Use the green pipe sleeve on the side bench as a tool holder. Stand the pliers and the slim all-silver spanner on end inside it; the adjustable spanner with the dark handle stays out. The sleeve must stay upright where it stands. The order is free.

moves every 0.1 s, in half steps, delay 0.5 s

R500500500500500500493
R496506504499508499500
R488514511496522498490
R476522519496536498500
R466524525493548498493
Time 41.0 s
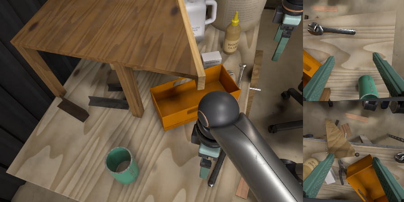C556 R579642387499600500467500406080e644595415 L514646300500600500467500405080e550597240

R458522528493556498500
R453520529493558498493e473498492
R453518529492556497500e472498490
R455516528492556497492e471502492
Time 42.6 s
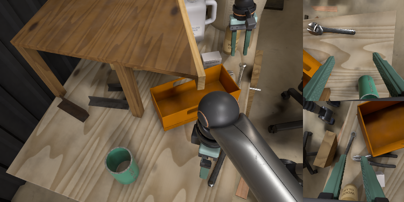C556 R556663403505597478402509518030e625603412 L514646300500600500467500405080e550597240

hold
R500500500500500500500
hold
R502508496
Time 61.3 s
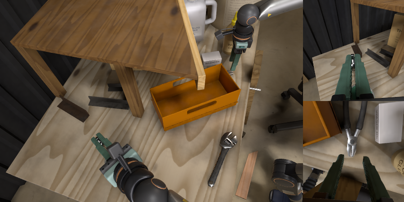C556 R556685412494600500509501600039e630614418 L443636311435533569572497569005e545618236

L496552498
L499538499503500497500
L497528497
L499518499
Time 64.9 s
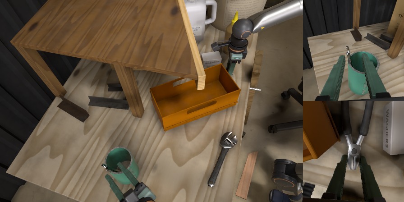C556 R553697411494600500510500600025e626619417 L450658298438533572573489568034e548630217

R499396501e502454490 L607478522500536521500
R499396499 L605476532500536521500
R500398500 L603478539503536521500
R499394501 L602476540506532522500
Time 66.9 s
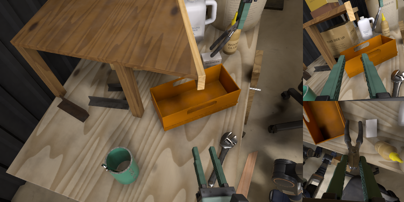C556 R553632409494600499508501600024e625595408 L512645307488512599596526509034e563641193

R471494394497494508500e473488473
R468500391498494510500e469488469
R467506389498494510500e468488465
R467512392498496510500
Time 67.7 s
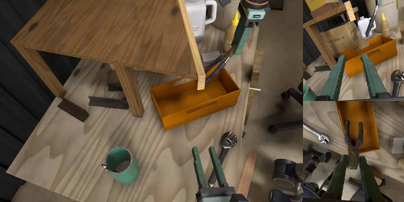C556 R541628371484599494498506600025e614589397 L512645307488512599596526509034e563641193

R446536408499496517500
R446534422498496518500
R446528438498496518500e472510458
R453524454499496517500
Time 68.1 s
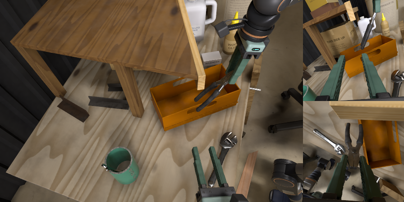C556 R533633347476597493494506600025e606589388 L512645307488512599596526509034e563641193

R459518467499498514500
R470512479498498510500
R481506488498498507500
R490502495
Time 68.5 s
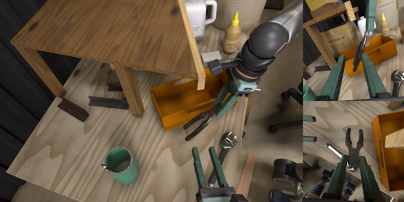C556 R522641328466594492491505599025e597592377 L512645307488512599596526509034e563641193

R497498500500500503500
hold
hold
R500498500
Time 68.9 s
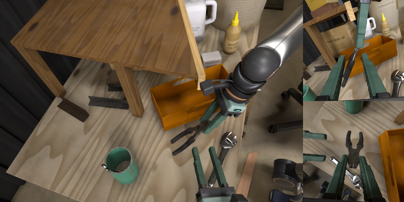C556 R514645322458590490488505599025e594594373 L512645307488512599596526509034e563641193

hold
L500500503501500504500
L500502508501500513500
L499506514500502524500
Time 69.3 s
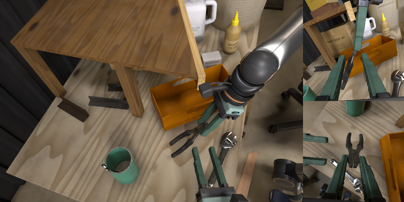C556 R513645321457590490488505599025e594594373 L512645307488512599596526509034e563641193

L499510520500504533500
L497512524501504537500
L496510528501502537500
L495508537500502530500
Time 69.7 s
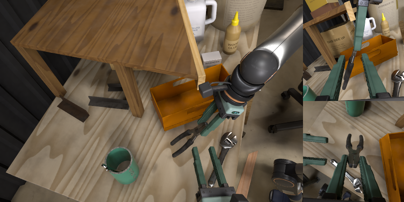C556 R513645321457590490488505599025e594594373 L512645307488511599596528509034e563642193

L495506545501502518500
L495506545500500508500
L495504537500500503500
L496500525
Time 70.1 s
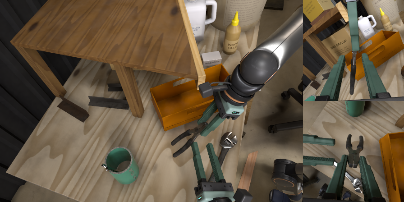C556 R513645321457590490488505599025e594594373 L511647312488508599586551506034e561648197

L499500517
L500500508500500500466
L500500503
hold
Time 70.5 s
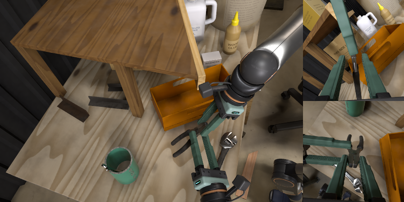C556 R513645321457590490488505599024e594594373 L510649321488506599579561506034e557650205

hold
hold
hold
hold
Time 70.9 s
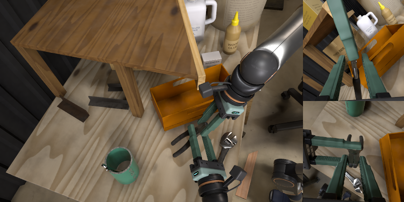C556 R513645321457590490488505599024e594594373 L510649325488506599579561506034e556650206

hold
hold
hold
hold
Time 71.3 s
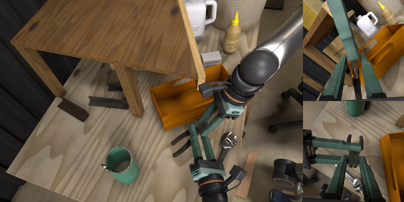C556 R513645321457590490488505599024e594594373 L510649325488506599579561506018e556650206

hold
R500500500500500500518
hold
hold
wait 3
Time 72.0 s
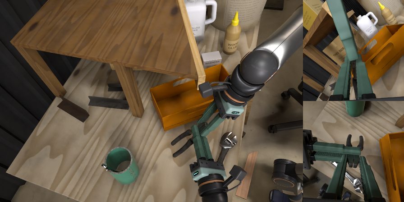C556 R513645321457590490488505599025e594594373 L510649325488506599579561506009e556650206

R504492502
R510478502
R518464505 L497498500501498499500
R528454510 L487494498503494497500
R539454522 L476490497503490494500
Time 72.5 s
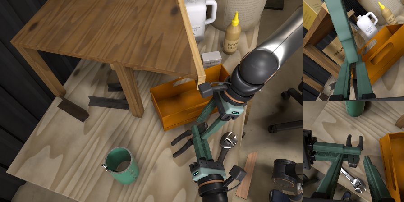C556 R513645321457590490488505599042e594594373 L510649325488506599579561506009e556650206

R548460538 L465484497503486492500
R554468548 L453476496506482489500
R556478552 L443464497511478485500
R553482552 L434454496512474481500
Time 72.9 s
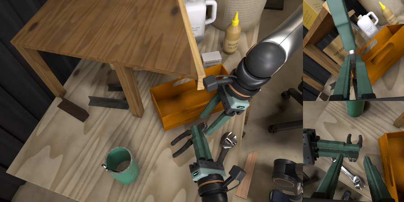C556 R517638322457590490488505599042e597591375 L508649324486505599580560508009e556650206

R546486545 L428448495514474479500
R537490534 L425444492515474478500
R524492524 L425446492515474478500
R513496515 L425448492515474478500
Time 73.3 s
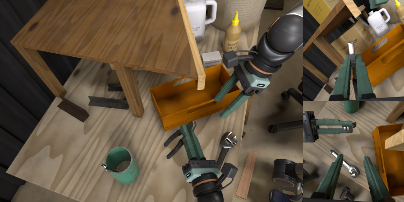C556 R528631332457590490488505599042e607587386 L498644324474502597583552521009e554647208

R507498507 L421454491517474477500
L420466486517474477500
L417478483514472477500
L423492481511474479500
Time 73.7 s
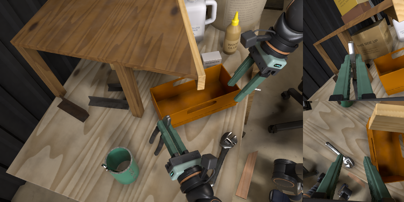C556 R536628340457590490488505599042e614586394 L482632322456498590584534542009e551638211

L430504480508476482500
L444514483505480485500
L458516487503484489500
L469516490502488493500
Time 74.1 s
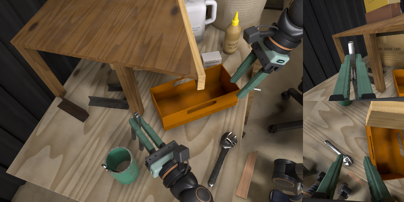C556 R537628341457590490488505599042e615586395 L465625320439497579578513561009e547627218

L479512492500492494500
L489506494500496497500
hold
hold
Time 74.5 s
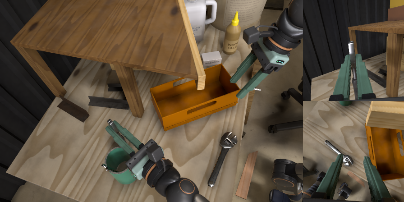C556 R537628341457590490488505599042e615586395 L452627316427502569569502573009e546621225

hold
L499514499
L497530494497500500500
L499550493494500503500
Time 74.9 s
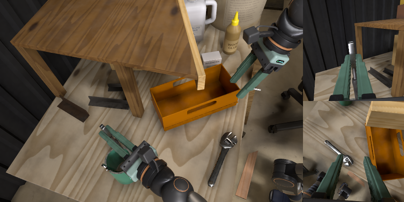C556 R537628341457590490488505599042e615586395 L449628315425503566566500575009e545621227

L502566496494500505500
L503574500496500504500
L503574503494500503500
L505572509493500504500
L505572509493500504500
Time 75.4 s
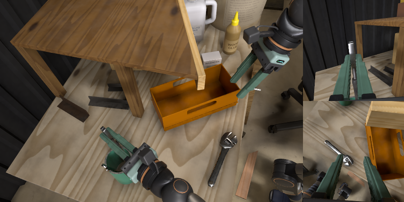C556 R537628341457590490488505599042e615586395 L449633314425504566566501575009e545625226

L504562507
L503548506497500503500
L504536504497500503500
L503526503
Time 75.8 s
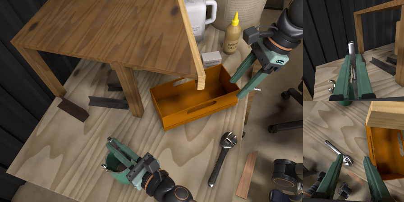C556 R537628341457590490488505599042e615586395 L449649314425505566566507575009e546639227

L501516501499500501500
L501510501499500501521
L501504501
hold
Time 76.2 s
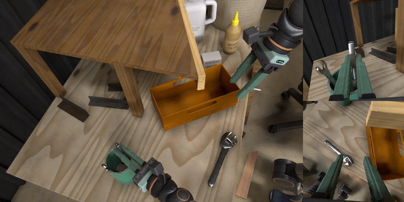C556 R537628341457590490488505599042e615586395 L450662316424506565565511575009e548650230

hold
hold
hold
L507496493500500500508
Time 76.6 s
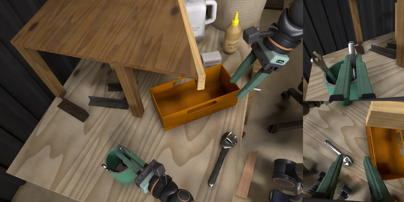C556 R537628341457590490488505599042e615586395 L450665316425506565565512575017e549653231

L516490485500500500515e501486469
L529484476e502476452
L540480469e506468438
L550472460e511458425
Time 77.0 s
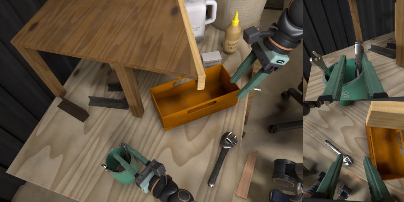C556 R537628341457590490488505599042e615586395 L450665316425506565566512575030e549653231

L557466453e516456423
L560460448
L559458449
L553462454
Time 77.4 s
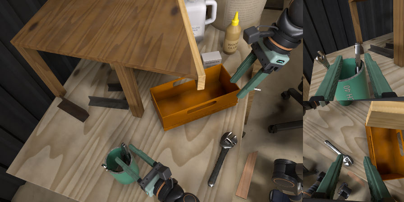C556 R537628341457590490488505599042e615586395 L456662311424506565565512575045e549648221

L544466462
L532474473
L521482481
L510492491
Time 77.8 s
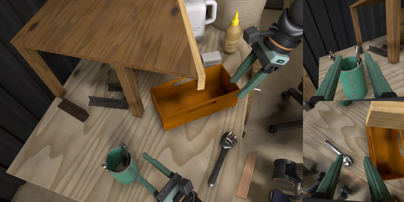C556 R537628341457590490488505599042e615586395 L469654301424506565565512575045e554639204

hold
hold
hold
hold
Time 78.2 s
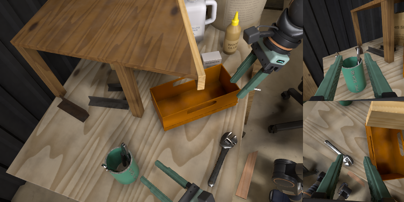C556 R537628341457590490488505599042e615586395 L477648294424506565565512575045e559634196

hold
hold
hold
hold
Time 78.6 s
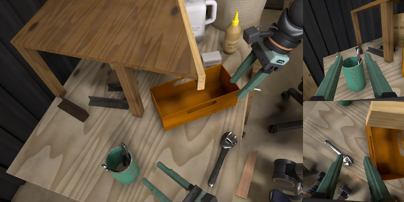C556 R537628341457590490488505599042e615586395 L477648294424506565565512575045e560634195

hold
hold
hold
hold
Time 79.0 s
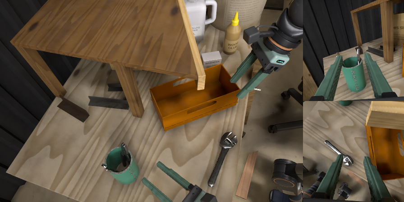C556 R537628341457590490488505599042e615586395 L477648294424506565565512575045e560634195

hold
